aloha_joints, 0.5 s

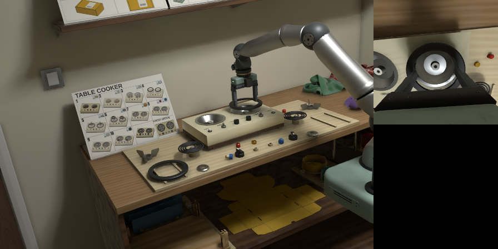R joints -21 38 -6 72 4 71 15, 625 185 122, 0 -1 -100, 0 -100 1, 96. Torso joints 461. Base. Camera -796 1089 690, 86 -36 -36, -43 -90 -11
[-0.374, 0.660, -0.108, 1.251, 0.064, 1.235, 0.266, 0.87, 0.461, 0.000, 0.000, 0.000]

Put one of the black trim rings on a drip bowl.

[-0.375, 0.673, -0.106, 1.273, 0.065, 1.197, 0.267, 0.91, 0.461, 0.000, 0.000, 0.000]
